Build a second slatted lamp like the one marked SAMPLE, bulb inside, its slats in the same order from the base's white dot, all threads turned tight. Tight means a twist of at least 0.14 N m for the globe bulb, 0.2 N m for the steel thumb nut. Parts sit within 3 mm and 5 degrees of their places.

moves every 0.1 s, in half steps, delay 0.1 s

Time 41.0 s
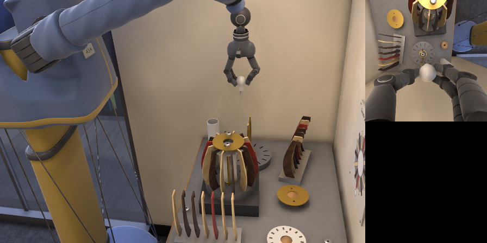C531 R544663602500600500405500531026t500476675i515525678m485523677e496536513

R516586503e526558514
R501626502e533582510
R498628501499500498500e530586508
R496626501e529588511
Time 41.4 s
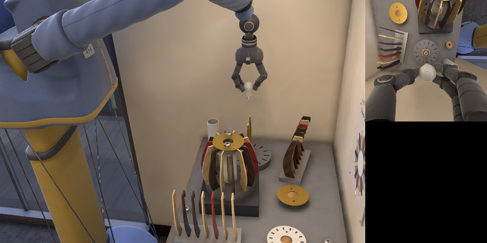C531 R550676603499600500404499527026t500476675i515525678m485523677e500544517

R495626504e526586512
R495626504
R494626502
R496614501
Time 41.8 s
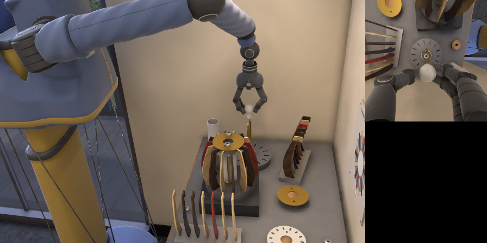C531 R550703603499600500404499527026t500476675i515525678m485523677e505562521

R496600501e512572515
R496580501
R494560502
R496544501
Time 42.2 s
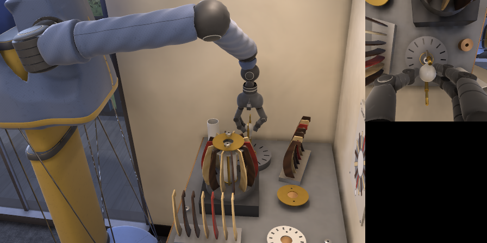C531 R550725603499600500404499527026t500476675i515525678m485523677e508577524

R496536501
R499520503
hold
hold
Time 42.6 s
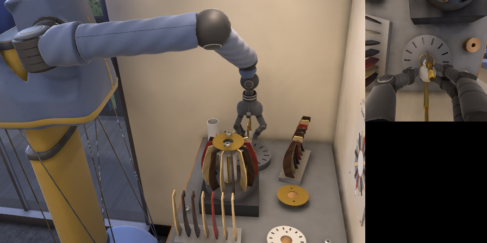C531 R550733603499600500404499527026t500476675i515525678m485523677e508583525

hold
R498500501
R498504501
R499508503
R499510503
